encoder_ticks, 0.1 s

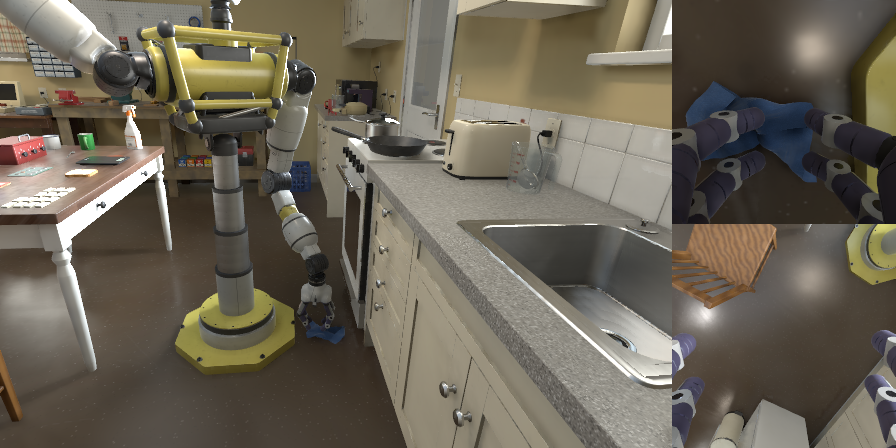R joints 19 137 -14 91 -45 99 80, 385 -813 1337, 0 0 -100, 0 100 0, 202, tips 29 -117 235, 29 116 235, -29 116 235, -29 -116 235. L joints -18 -7 4 71 -7 -53 47, 241 310 74, -1 0 -100, -66 -76 0, 46, tips 29 36 235, 29 -35 235, -29 -36 234, -29 36 235. Torso joints 603. Camera 1513 -587 1246, -73 57 -38, 61 79 3
2265,3607,1888,3083,1531,3169,2961,202,29,-117,235,29,116,235,-29,116,235,-29,-116,235,1838,1971,2098,2856,1972,1449,2580,46,29,36,235,29,-35,235,-29,-36,234,-29,36,235,603

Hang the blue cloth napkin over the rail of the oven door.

2265,3607,1888,3083,1531,3169,2961,202,29,-117,235,29,116,235,-29,116,235,-29,-116,235,1855,1979,2107,2790,1979,1500,2583,45,29,35,234,29,-35,234,-29,-36,235,-29,36,234,603
